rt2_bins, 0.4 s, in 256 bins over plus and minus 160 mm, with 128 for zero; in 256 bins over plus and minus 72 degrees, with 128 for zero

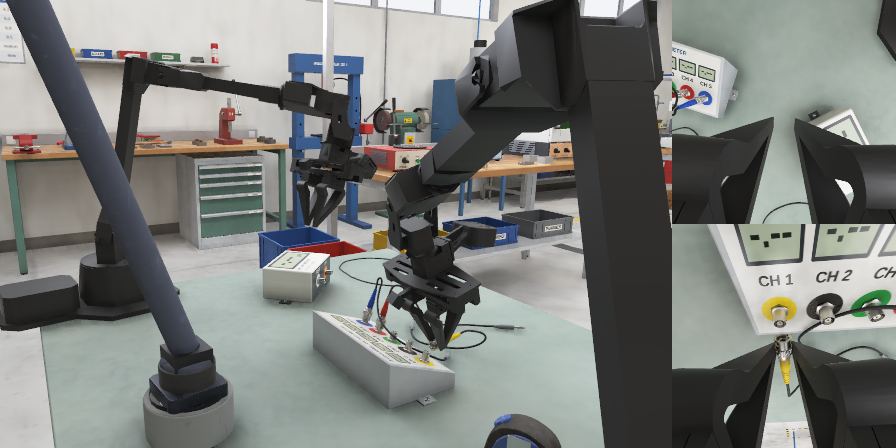R 315 -98 60, 29 -4 -96, 14 99 0, 13. L 321 202 169, -32 -6 -94, -12 99 -2, 18. Camera -213 -540 373, 60 77 -23, 79 -62 1

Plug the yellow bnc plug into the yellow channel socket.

0 127 128 126 128 128 127 243 128 128 128 128 128 128 185
